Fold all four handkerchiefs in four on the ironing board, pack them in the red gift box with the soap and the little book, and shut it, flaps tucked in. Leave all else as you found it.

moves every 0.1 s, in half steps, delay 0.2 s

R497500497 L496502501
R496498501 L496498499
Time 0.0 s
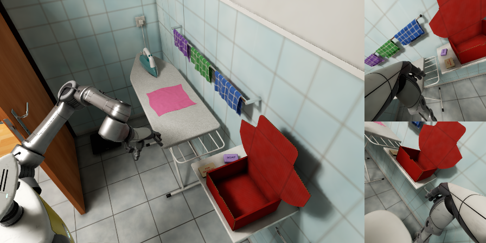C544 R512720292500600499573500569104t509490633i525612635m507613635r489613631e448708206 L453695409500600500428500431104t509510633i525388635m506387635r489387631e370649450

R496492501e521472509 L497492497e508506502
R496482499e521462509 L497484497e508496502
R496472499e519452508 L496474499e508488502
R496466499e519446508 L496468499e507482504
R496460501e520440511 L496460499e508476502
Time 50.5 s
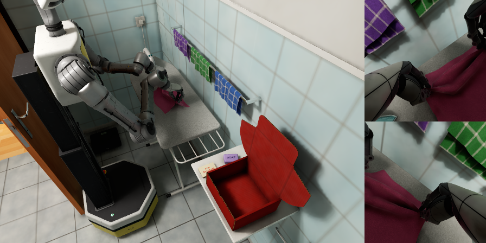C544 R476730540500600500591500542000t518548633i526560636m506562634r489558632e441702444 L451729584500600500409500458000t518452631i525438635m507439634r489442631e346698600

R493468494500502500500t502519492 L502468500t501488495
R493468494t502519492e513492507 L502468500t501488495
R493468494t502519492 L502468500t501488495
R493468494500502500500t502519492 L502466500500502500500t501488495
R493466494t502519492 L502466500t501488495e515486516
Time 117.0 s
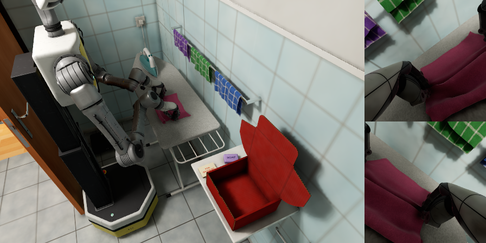C544 R471742510505600502592494539000t518548631i524557634m506558633r489557632e431704413 L448742562506600502408506461000t518452631i524439634m507437634r489438631e342707585

Rt500512495i499492497m500498499 Lt500488495r500501500
Rt500512495r500499500 Lt500488495
Rt500511495 Lt500488496
R502508500t500512496 Lt500488496
Rt500512496 Lt500488496
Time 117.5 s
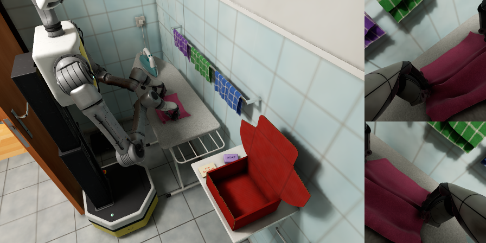C544 R471742510505600502592495539000t518548631i525556634m506557633r489555632e431704413 L449742562505600502408505461000t518452631i524439634m506438633r489440631e342707585

Rt500512495i498492497 Lt500488495
Rt501512495i498491497m500498500r500499500 Lt500488495r500501500
Rt500512495 Lt500488495
Rt501512495 Lt500488495
R500508498t501513494i498491496 Lt500488495
Rt501513494m500498499 Lt500488495
Rt501513495 Lt500488495
Rt501513495 Lt500488495
R500506498t501513495 L500506500t500488495
R500502498t501513495 L500504500t500488495
R502498499t501513494i499490496 L502500500t500488495
R502492499t501513494r500499500 L502492500t500488495
R500486500t501513495 L500486500t500488495
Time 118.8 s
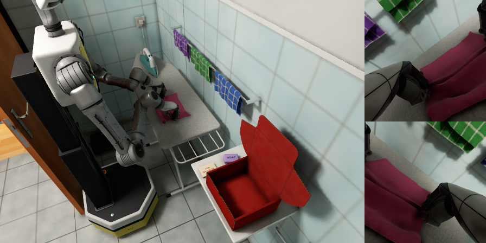C544 R471742511505600502592495539000t518548632i524557634m507555633r489554632e431704413 L449742562505600501408505461000t518452631i525439634m506438633r489441631e343707585

R496480499498500500500t500512495 L498480500t500488495
R496478499t500512495 L498478500501500502500t500488495
R498476500t501512495 L498476500t500488495i499510497m500502500
R498476500t501512495i497489496 L500476500500500498500t500488495
R498476500500500498500t499493503i500500501m500502503r500498500 L500476500t500488495i498510497m500503499
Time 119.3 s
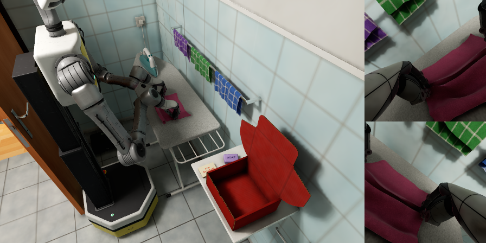C544 R472738510505600501592495539000t519549631i525557635m507555633r489553632e432704414 L449738562504600502408504461000t518451631i525438634m506438633r489441631e344706586

R499486498t499496503i500497500m500500502r499500500 Lt501488495r500501500
Rt499498502r500502500 L499494498t501487495i498510496
Rt500504498i499495498 Lt501487495
R498498500t501513495i498491497m500496498r500502500 Lt501487494
R498498500t501516494i498490496m500495498 Lt501487494i498511496m500503499
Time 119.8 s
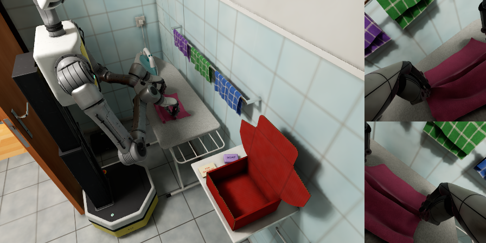C544 R472734510505600501592494539000t518545634i525556635m507555635r489555632e433704414 L449734562505600502408505461000t518451632i525438635m506439634r489441631e345706586

Rt501513495i498492497m500496498 Lt501487494
R496500501t500505498i498496498m500500499r500502500 Lt501487494
R493500503t499497500i500502500m500504500r500504500 Lt501487495
R488500506500500498500t498490501i501509501m500509501r500508500 Lt501487495r500501500
R486502505t499494501i500504500m500504501r500504500 Lt501487494
R486504505502500499500t499494501i500505500m500505501r500505500 Lt501487494m500504499
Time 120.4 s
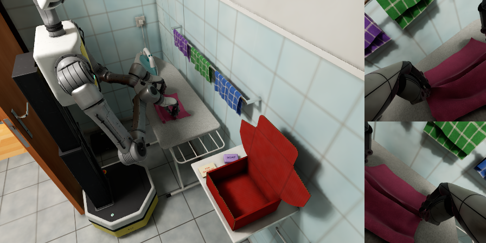C544 R471734511506600502592494539000t517543634i526559636m507559635r489560631e432704415 L449734562505600502408505461000t518451632i525438635m506439634r489442631e345706586

R488504506502500499500r500502500 L498498500t501487494i498512496
R488504506t499495500i500505500m500506500r500505500 Lt501487494
R491504504500500498500t500499500i499501500m500502500r500502500 Lt501486494
R491506502503500497500t499496500i499504500m500504500r500504500 Lt501486494
R492506500t500498500i500502500m500501500r500502500 Lt501486494r500501500
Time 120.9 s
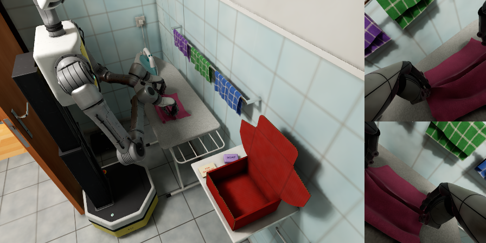C544 R468736513507600503592492539014t516536634i525565636m507566635r489566631e430705416 L449734562505600502408505461000t518452632i525439635m506440634r489442631e345706586

R494508501500500498500t499495500i500505500m500505500r500505500 Lt501486494
R494510501t500499500i500501500m500501500r500501500 Lt501486494
R494512499500500498500t499496500i500504500m500504500r500504500 Lt501486494
R496510499t499495500i500505500m499505500r500505500 Lt501486494
R498506500r500504500 Lt501486494
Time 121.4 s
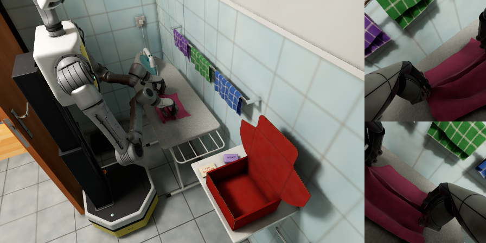C544 R467738513509600504592490539021t515532634i525570636m507569636r489570631e428706415 L449734562505600502408505461000t518452632i525439635m506440634r489443631e345706586

R498502500i500502500m500502500 Lt501486494
Lt501486494
R499500498 Lt501486494
Lt501486494
Lt501486494
Lt501486494
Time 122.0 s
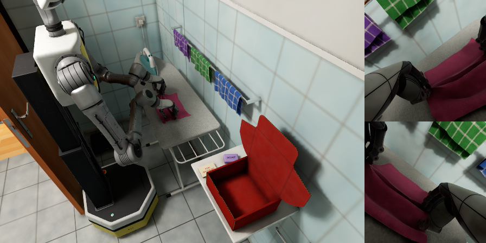C544 R467739513509599504592490539030t515527634i525574636m507574636r489574631e427706415 L449734562505600502408505461000t518452632i525439635m506440634r489443631e345706586

Lt501486494
R498500500 Lt501486494
R498506500 Lt501486494
R500508500 Lt501486494
R500506500 Lt501486494
Lt501486494
R498502500 Lt501486494
Lt501486494
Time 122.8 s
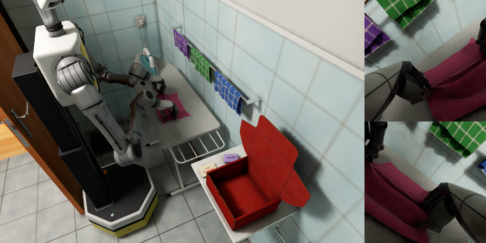C544 R467741513509599504592490539031t515527634i525574636m507574636r489574631e427706415 L449734562505600502408505461000t518452632i525439635m506440634r489443631e345706586

R498504500 Lt501486494
Lt501486494
Lt501486494
Lt501486494
Lt501486494
Rt500501500 Lt501486494
Lt501486494
Lt501486494
R498506500 Lt501486494
Rt500502500i500499500m500499500r500499500 Lt501486494
R500504500t500502499 Lt501486494
Rt500503500i500498500r500497500 Lt501486494
R502504500t501510498i500495499m500497499r500494500 Lt501486494
Rt502517496i499491497m500495498 Lt501486494
Rt502518495i499491497m500495498r500496500 Lt501486494
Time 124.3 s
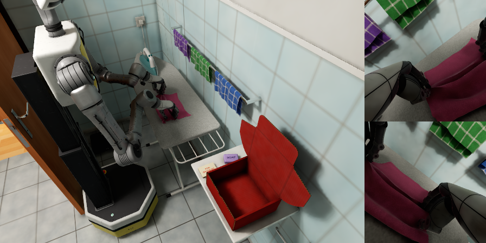C544 R467741513509600504592490539026t515529634i525571635m507572635r489571632e427706415 L449734562505600502408505461000t518452632i525439635m506440634r489443631e345706586

R500502500t500512496m500496499r500498500 Lt501486494
R500502500t499504499i500498500r500498500 Lt501486494
Rt499503499i500497500m500498500r500498500 Lt501486494
R500502498t499502500m500498500r500498500 Lt501486494
Rt498499501i500499500r500498500 Lt501486494
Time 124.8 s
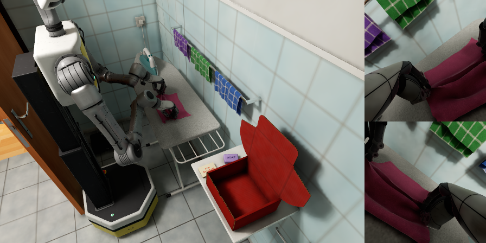C544 R467742514509600504592490539002t518546630i524563633m507566633r489566631e427707415 L449734562505600502408505461000t518452632i525439635m506440634r489443631e345706586

R500504500t498496502i500501501m500500501r500498500 Lt501486494
R500504500t498494502i500502501r500498500 Lt501486494
Rt498494502r500498500 Lt501486494
Rt498494503i501502501r500499500 Lt501486494
R499506498t498492503i501503501m500502501r500502500 Lt501486494
R500506498t498489503i501504501r500505500 Lt501486494
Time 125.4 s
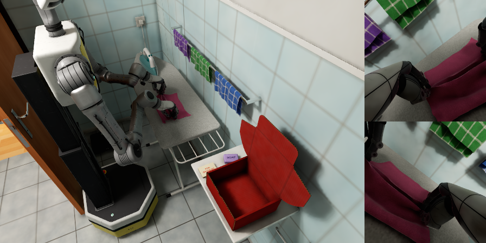C544 R468742514510599504592490539003t518545631i524563634m507565634r489562632e427706415 L449734562505600502408505461000t518452632i525439635m506440634r489443631e345706586

Rt498487504i500503501m500501501r500504500 Lt501486494
R500506500t498490503m500501501r500501500 Lt501486494
Rt499499501i499497499m500499500r500495500 Lt501486494
R499506498500500502500t500507498i499492497m500496498 Lt501486494
R500506498t501514495i499489496m500495497 Lt501486494
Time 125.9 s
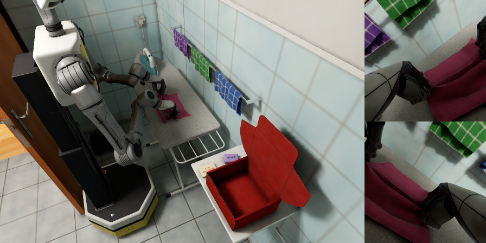C544 R468742514509599504592490539006t518543632i524565635m507566635r489564632e428706415 L449734562505600502408505461000t518452632i525439635m506440634r489443631e345706586

R502506499500500502500t500512495 Lt501486494
R502504500498500501500t500510496i499494498m500497499 Lt501486494
R502504500498500501500t500509496 Lt501486494
R502504500500500502500t500510496i499493498 Lt501486494
R502504500499500504500t500510496r500499500 Lt501486494
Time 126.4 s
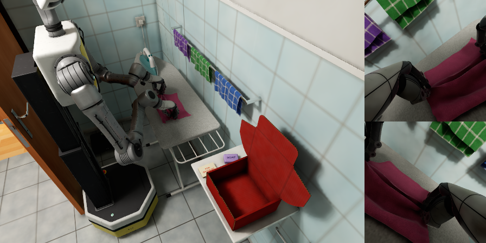C544 R469742514508600503592492539000t518547631i524561633m507562633r489562631e428706416 L449734562505600502408505461000t518452632i525439635m506440634r489443631e345706586

Rt500510496 Lt501486494
R502504500t500511496i499493498m499498500 Lt501486494
R502504500500500502500t500511496 Lt501486494
Rt500511496m500498500r500499500 Lt501486494
R500506498t500512496i499493498m500498500 Lt501486494
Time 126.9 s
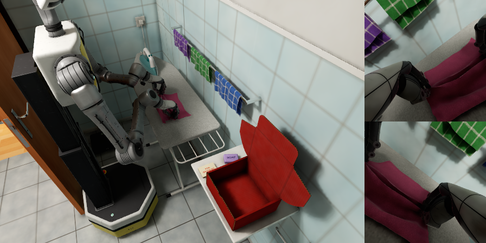C544 R469742514505600503592494539000t518547631i524561634m506561633r489561631e429706417 L449734562505600502408505461000t518452632i525439635m506440634r489443631e345706586

Rt500512495r500499500 Lt501486494
R500508498t500512495i499492497m500497499r500499500 Lt501486494
R500508498498500501500t501513495r500499500 Lt501486494
Rt501513495 Lt501486494
Rt501513495 Lt501486494
Rt501512495 Lt501486494
R500506498t501512495 Lt501486494
Rt501512495 Lt501486494
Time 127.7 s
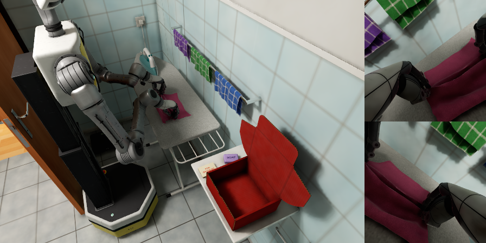C544 R469742514505600502592495539000t518547631i524560634m506560634r489559631e429706417 L449734562505600502408505461000t518452632i525439635m506440634r489443631e345706586

Rt501512495 Lt501486494
Rt501513495 Lt501486494
Rt501512495 Lt501486494
Rt501512495 Lt501486494
R500504498t501512495 Lt501486494
R500500498t501512495 Lt501486494
R500494498t501512495 L498496500t501486494
R498486500t501512495 L498494500t501486494
R498478500t500512495i499491497 L499492498t501486494
R498474500t500512495 L499490498t501486494
R499474498t500512495r500499500 L498490500t501486494
R498474500t501513495 L498488500t501486494
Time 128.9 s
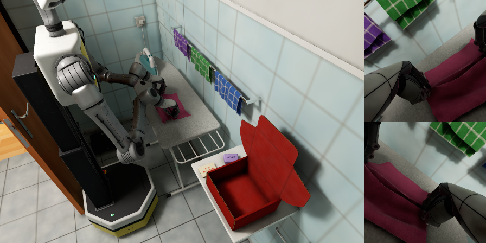C544 R470739514505600502592495539000t518547631i524561634m506560633r489559631e430706417 L449733562505600502408505461000t518452632i525439635m506440634r489443631e345706586

R500472498500500498500t501513495 L498486500t501486494
R500472500t501513495m500497499 L500486498500500498500t501486494
R499472498500500498500t501513495i498490497 L498484500501500496500t501486494
R499472498500500498500t501513495r500499500e511496505 L498482500t501486494
R498470500501500496500t501513494m500497499e514494503 L498480500502500499500t501486494
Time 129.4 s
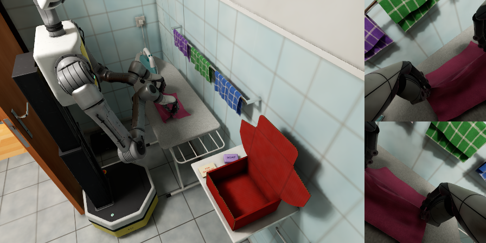C544 R470732514506600502592494539000t518548632i525561635m506559634r489558631e431705418 L450730562506600502408506461000t518452632i525439635m506440634r489443631e346706586

R498470500t501514494i499489496m500497499r500499500 L499478498502500499500t501486494
R500470498500500498500t501514494 L499476498501500496500t501486494
R500470498500500498500t501514494m500497499r500499500 L498476500t501486494
R498470500501500496500t501514494 L498474501500500498500t501486494
R498470500t501514494 L500472500502500499500t501486494
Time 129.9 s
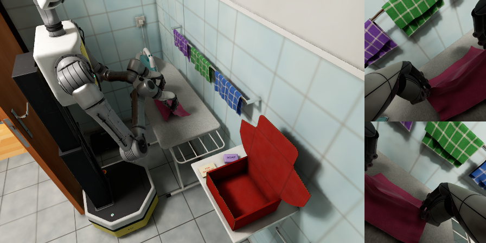C544 R470725514508600503592492539000t518548632i525560635m507559634r489557631e434704419 L450725562508600503408509461000t518452632i525439635m506440634r489443631e347706586

R499470498500500498500t501514494m499496499 L500470500503500497500t501486494
R500468498500500498500t501514494 L500468500t501486494
R500468498501500496500t501514494 L498466500500500498500t501486494e516494510
R498468500t501514494 L498464500500500498500t501486494
R498470500500500498500t501514494e515494508 L498464500t501486494
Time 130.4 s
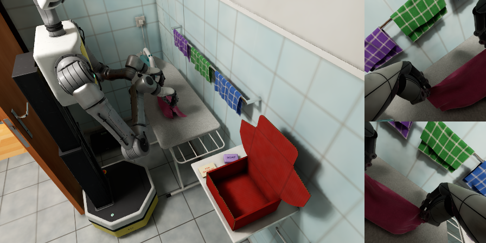C544 R471717514510599504591489539000t518548632i525560635m506558634r489556631e436704421 L450717563510599504409511461000t518452632i525439635m506440634r489443631e350705588

R498472500500500498500t501514494e515494508 L500466500502500499500t501486494
R500474498500500498500t501514494e511496507 L500470500t501486494
R500480498t501514494e509498506 L498476500500500498500t501486494
R499486498500502498500t501514494 L498484500t501486494
R499492498t501514494 L498490500t501486494
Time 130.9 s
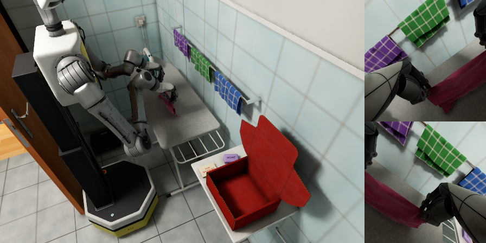C544 R471709514512599505591487539000t518548632i525560635m506558634r489556631e438703424 L450708563512599505409513461000t518452632i525439635m506440634r489443631e354704589

R498496500t501514494 Lt501486494
Rt501514494i497489496 Lt501486494
Rt501514494 Lt501486494
Rt501514494 Lt501486494
Rt501514494r500499500 Lt501486494
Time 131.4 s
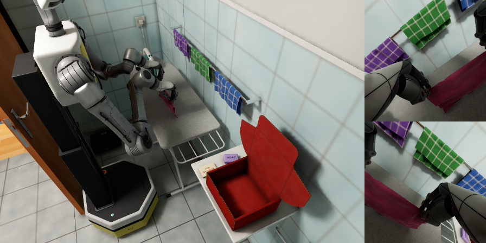C544 R471708514513599505591486538000t518548632i525560635m506558634r489556631e439703424 L450707563512599505409513461000t518452632i525439635m506440634r489443631e354704589

Rt501514494 Lt501486494
Rt501515494 Lt501486494
Rt501515494 Lt501486494
Rt501515494 Lt501486494
R499500498t501515494i498488496 L498502500t501486494
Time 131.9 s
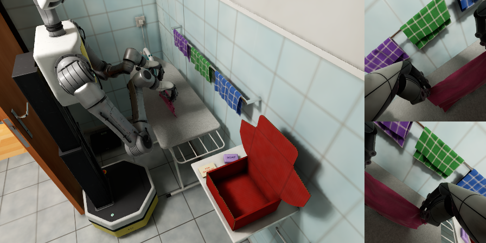C544 R471708514513599505591486538000t518548632i524561635m506557634r489555631e439703424 L450707563512599505409513461000t518452632i525439635m506440634r489443631e354704589

R498502500502498500500t501515493i498488495m500497498 L500504500t501486494
R500506500501498502500t501515493i498487495m500496498 L500510500t501486494
R502510500t501515493r500499500 L502514500500500502500t501486494
R504514501499500504500t501515494 L502518500t501486494
R506516501499500504500t501515493 L506518501499500504500t501486494
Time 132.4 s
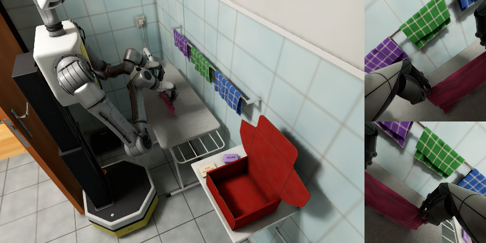C544 R471710514512599505591487539000t518548632i525561635m506557634r489555631e438703423 L450710563512599505409513461000t518452632i525439635m506440634r489443631e353704589

R510516502499500504500t501515493 L510520502497500503500t501486494
R513516505499500504500t501515493 L513518505497500503500t501486494
R517514506499500504500t501515493 L517514508499500504500t501486494
R521512509499500504500t501515493 L521512509499500504500t501486494
R522512509499500504500t501515494 L524510510t501486494
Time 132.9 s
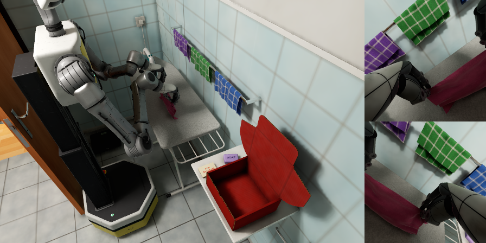C544 R474714515508600504592491539000t518548632i525561635m506556633r489554631e439703424 L453714564508600504408509461000t518452632i525439635m506440634r489443631e355704589

R524514510t501515494 L524512510499500504500t501486494
R524512510499500504500t501515493e519490506 L524514510499500504500t501486494
R524512510499500504500t501515493 L525512508497500503500t501486494
R525514508497500503500t501515494 L523514507497500503500t501486494
R522516509497500505500t501515494 L522516509497500505500t501486494e522492509
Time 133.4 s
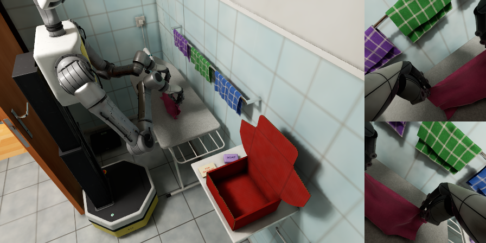C544 R480718518504600503592495539000t518549632i525561636m506554633r489554631e442701426 L460718567505600502408505461000t518452632i525439635m506440634r489443631e360703589

R524516510499500506500t501515494 L524516512499500506500t501486494
R524516510499500506500t501515494 L524516512499500506500t501486494
R524518510499500506500t501515493 L524516510497500503500t501486494
R524518510499500504500t501515493i498486495 L524516510497500503500t501486494
R524516510499500504500t501515493 L524518510499500506500t501486494
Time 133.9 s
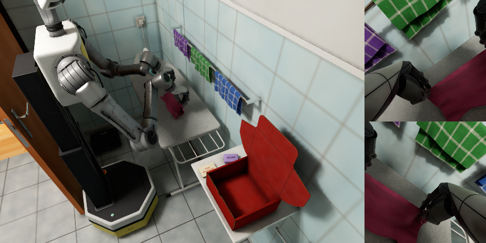C544 R488724521498600500592502539000t518549633i525561636m506555633r489554631e445700429 L467724570499600499408499461000t518452632i525439635m506440634r489443631e366702590

R524516510499500506500t501515494 L524518510499500506500t501486494
R524518510497500505500t501515494 L526518510497500505500t501486494
R524518510497500505500t501515494 L524518510497500503500t501486494
R524518510499500504500t501515493m500498500r500499500 L524516510499500504500t501486494
R524520510499500504500t501515493i497485494 L524518510499500506500t501486494
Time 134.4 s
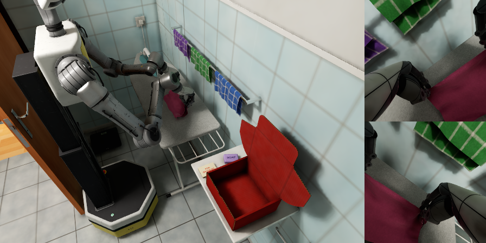C544 R494728524493600497592507539000t519550633i526561636m506554633r489554631e449698434 L473728573494600497408493461000t518452632i525439635m506440634r489443631e372700590

R524520510499500506500t501515493 L524518510497500505500t501486494
R524520510499500506500t501515493 L524520510497500503500t501486494
R522520509499500504500t501515493 L524522510499500504500t501486494
R522518509499500504500t501515493 L522520509499500504500t501486494
R521518507499500504500t501515493e517486516 L519518508499500504500t501486494
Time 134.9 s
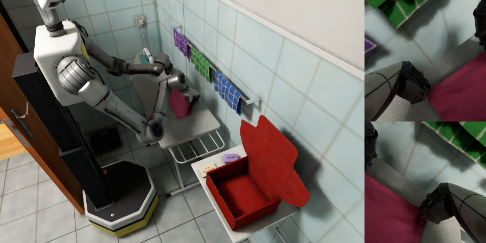C544 R501735527488599495591513539000t519550632i526561636m506553633r489553631e451696438 L481735576488599495409487462000t518452632i525439635m506440634r489443631e379698589

R519516506499500504500t501515493 L517516508499500504500t501486494
R515512506t501515493 L515514506t501486494
R509510504500500502500t501515493 L511510505498500501500t501486494
R506508501t501515493 L506506501t501486494
Rt501515493 L502502500t501486494
